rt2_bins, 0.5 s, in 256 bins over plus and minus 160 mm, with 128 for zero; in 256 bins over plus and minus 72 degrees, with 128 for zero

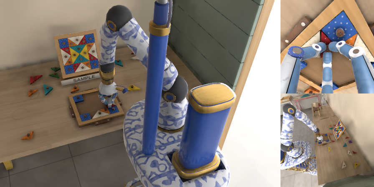R 376 171 34, 3 -2 -100, -34 94 -3, 8, tips 0 -11 146, 10 6 146, -11 6 146. Base. Camera -702 492 1107, 68 -31 -67, -38 -92 4

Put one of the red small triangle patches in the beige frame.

0 127 127 128 128 128 128 255 128 127 129 130 129 129 126 129 129 128 128 128
